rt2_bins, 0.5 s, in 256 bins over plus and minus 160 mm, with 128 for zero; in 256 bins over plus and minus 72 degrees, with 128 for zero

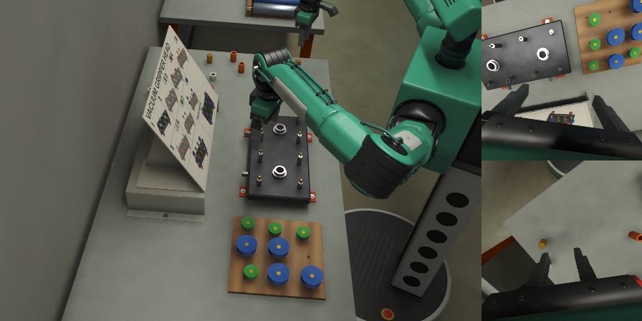R 533 -220 169, 0 0 -100, 0 100 0, 42. L 425 381 264, 0 0 -100, 0 100 0, 110. Base. Camera 101 1293 1151, 27 -64 -72, -90 -44 5

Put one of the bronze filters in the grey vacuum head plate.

0 145 81 60 127 128 128 158 128 128 128 128 128 128 0 128 128 128
